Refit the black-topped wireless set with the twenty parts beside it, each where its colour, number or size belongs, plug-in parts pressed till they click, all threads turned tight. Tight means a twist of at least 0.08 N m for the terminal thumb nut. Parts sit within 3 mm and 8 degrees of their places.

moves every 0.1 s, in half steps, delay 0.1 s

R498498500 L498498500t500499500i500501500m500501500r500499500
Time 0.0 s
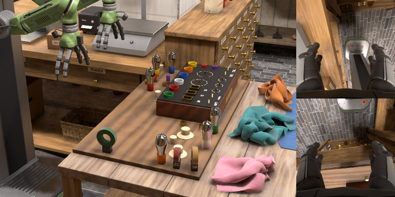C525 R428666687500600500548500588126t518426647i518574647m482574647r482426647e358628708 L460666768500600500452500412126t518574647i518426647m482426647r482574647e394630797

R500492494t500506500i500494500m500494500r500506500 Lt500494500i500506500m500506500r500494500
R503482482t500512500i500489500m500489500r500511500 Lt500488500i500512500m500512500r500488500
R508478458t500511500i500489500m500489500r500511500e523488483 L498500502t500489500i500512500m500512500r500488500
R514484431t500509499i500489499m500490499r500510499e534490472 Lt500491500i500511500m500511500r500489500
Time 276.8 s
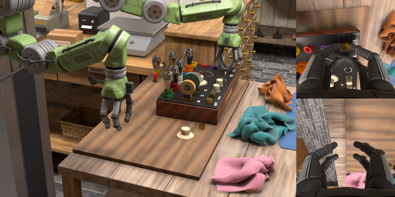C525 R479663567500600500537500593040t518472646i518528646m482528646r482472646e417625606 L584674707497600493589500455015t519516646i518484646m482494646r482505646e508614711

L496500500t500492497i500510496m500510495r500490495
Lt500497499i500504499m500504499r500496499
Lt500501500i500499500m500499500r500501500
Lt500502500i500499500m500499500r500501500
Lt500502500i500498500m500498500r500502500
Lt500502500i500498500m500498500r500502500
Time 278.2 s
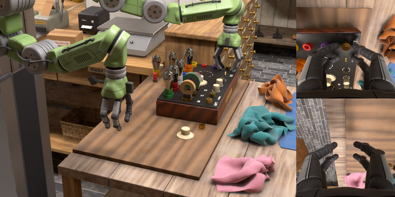C525 R479663567500600500537500593040t518472646i518528646m482528646r482472646e417625606 L585674706498600493596500473031t519524646i518476646m482477646r482523646e508613711

L510494499500398500500
L510498501500390498500
L512498505500388498500
L510498507500388500500
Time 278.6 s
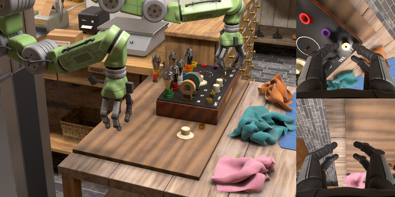C525 R479663567500600500537500593040t518472646i518528646m482528646r482472646e417625606 L587674706503600494593500537031t519524646i518476646m482477646r482523646e508613711

L509496511500386500500
L505496512500386500500
L503498514500386498500
L501498516500388498500e498496500
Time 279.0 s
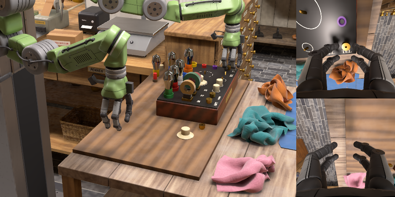C525 R479663567500600500537500593040t518472646i518528646m482528646r482472646e417625606 L590673709507600498528500596031t519524646i518476646m482477646r482523646e508611711

L497498516500388500500e500494500
L493498516498388500500e506494500
L491498514500388500500
L487498513500386500500
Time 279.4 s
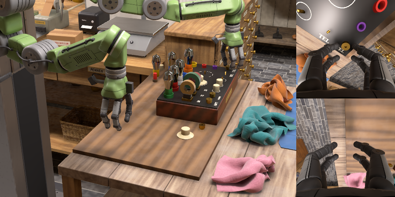C525 R479663567500600500537500593040t518472646i518528646m482528646r482472646e417625606 L589674713506600503450500587031t519524646i518476646m482477646r482523646e508610711

L485496511500386500500
L481500509500386500500
L482500505500390498500
L484500503500406498500
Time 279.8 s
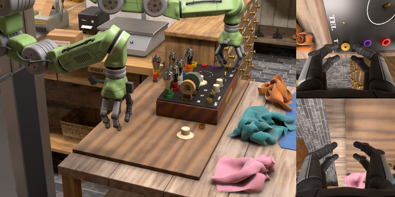C525 R479663567500600500537500593040t518472646i518528646m482528646r482472646e417625606 L587674715502600507403500524031t519524646i518476646m482477646r482523646e508607711

L486500501500426500500t500498500i500502500m500502500r500498500
L490498499500458500500t500496500i500504500m500504500r500496500
L494498500500484500500t500496500r500496500
Lt500496500i500504500m500504500r500496500
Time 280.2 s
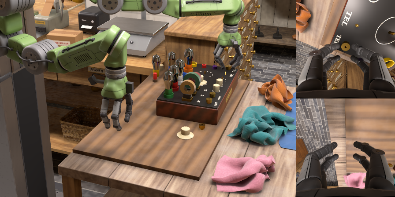C525 R479663567500600500537500593040t518472646i518528646m482528646r482472646e417625606 L585674715499600507401500490025t519520646i518479646m482479646r482520646e508605711

Lt500496500i500504500m500504500r500496500
Lt500496500i500504500m500504500r500496500
Lt500496500i500504500m500504500r500496500
Lt500501500i500499500m500504500r500496500
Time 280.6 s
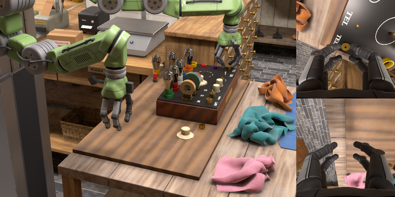C525 R479663567500600500537500593040t518472646i518528646m482528646r482472646e417625606 L585674715499600507401500490019t519517647i518482647m482483646r482517646e508605711

Li500499500m500504500r500496500
Lm500504501r500496501
Lm500504500r500496500
Lm500505500r500495500
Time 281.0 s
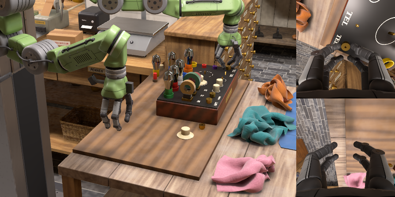C525 R479663567500600500537500593040t518472646i518528646m482528646r482472646e417625606 L585674715499600507401500490021t519518647i518481647m482487647r482512647e508605711

Lm500506500r500494500
Lr500495500
Li500501500r500497500
Lt500493498i500510497m500508496r500492496
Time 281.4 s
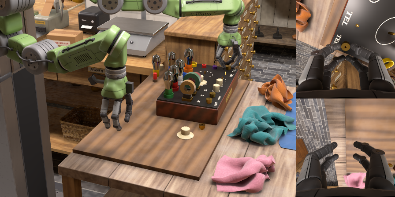C525 R479663567500600500537500593040t518472646i518528646m482528646r482472646e417625606 L585674715499600507401500490018t519517646i518483646m482494646r482506647e508605711

Lt500498500i500502500m500503499r500497499
hold
Lt500494498i500509497m500510496r500490496
Lt500488495i500518493m500518491r500482491
L496498500500504500500t500486494i500522491m500522488r500478488
L500498500500528500500i500521491
L504498498500554500500t500486494m500522488r500478488
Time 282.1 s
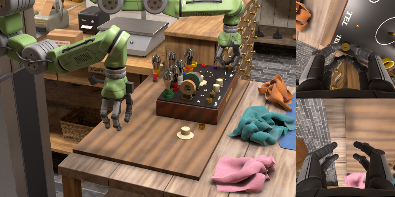C525 R479663567500600500537500593040t518472646i518528646m482528646r482472646e417625606 L586674715500600507400500493016t519516646i518484646m482495646r482505646e508605711

L506498496500582500500i500521491
L508498494500602500500
L508498492500612500500
L509498488500614500500
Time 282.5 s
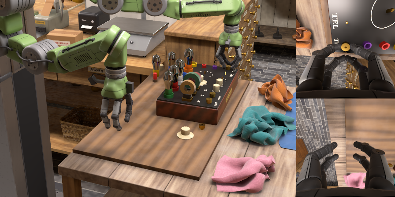C525 R479663567500600500537500593040t518472646i518528646m482528646r482472646e417625606 L588674714503600506414500552016t519515646i518484646m482495646r482505646e508608711

Re504498498 L505498486500614500500e500520500
L503498486500612500500
L499498484500612500500
L497498484500614500500
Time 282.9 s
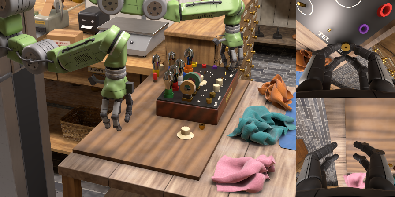C525 R479663567500600500537500593040t518472646i518528646m482528646r482472646e417625606 L590674712507600502478500597016t519516646i518484646m482495646r482505646e508611711

L493498484500614500500
L489498485500612500500
L487498487500612498500
L485498487500612500500
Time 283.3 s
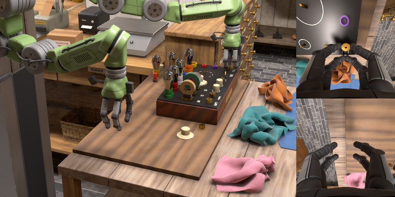C525 R479663567500600500537500593040t518472646i518528646m482528646r482472646e417625606 L590674709506600497547500589016t519516646i518484646m482495646r482505646e508612711

L482498491500614500500
L480498493500614500500
L480498497500612500500
L480498499500610500500
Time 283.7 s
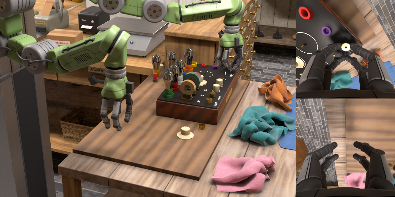C525 R479663567500600500537500593040t518472646i518528646m482528646r482472646e417625606 L587674706501600493598500518015t519516646i518484646m482495646r482505646e508613711

L482498501500596500500
L486498503500574500500
L490498501500542500500
hold
